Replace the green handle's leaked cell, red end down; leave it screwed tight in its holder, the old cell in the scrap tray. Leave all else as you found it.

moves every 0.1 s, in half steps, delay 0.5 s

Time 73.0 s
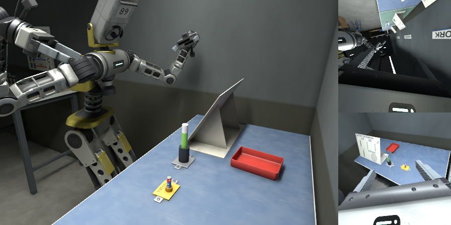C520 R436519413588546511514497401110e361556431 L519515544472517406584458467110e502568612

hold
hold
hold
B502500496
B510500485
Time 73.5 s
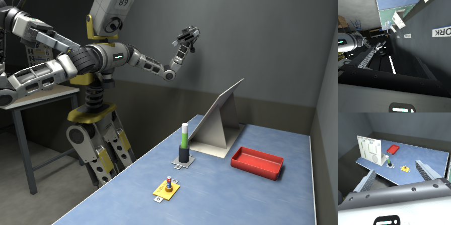C520 R436515413588546511514497401110e361552432 L519511544472517406584458467110e501563612

B520499469
R504502497 L506502497 B530499453
R502502498 L503502495 B537498442
B542498435
R498500498 B544497432
B543497433
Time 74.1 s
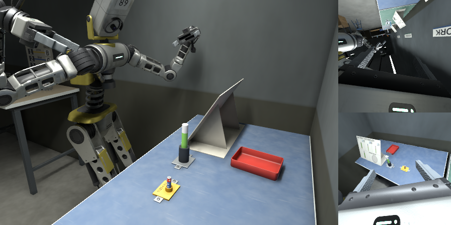C520 R434514411589546507509497400110e360552433 L523511538468517407583457464110e508563607

L500498498 B538498439
R500500500 L498498500 B532499449
B524499462
B514499477
R500500500
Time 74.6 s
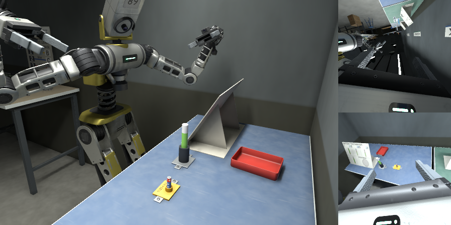C520 R424515402587546485485497401110e357552442 L541511503446517418572458444110e543563574

R500498502 L499498504
hold
hold
hold
hold
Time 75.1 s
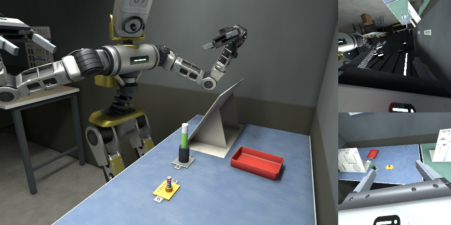C520 R418515398585546475473497404110e356552446 L547511484436517425564458436110e558563554

R506504503500498500460 L498502498497504490460
R517510504500496498460 L497506494491508479460
R527518506502492498462 L495510491485512466460
R538526509501490496500 L490514489481516452487
R544530510501488496500 L490518487478518442500
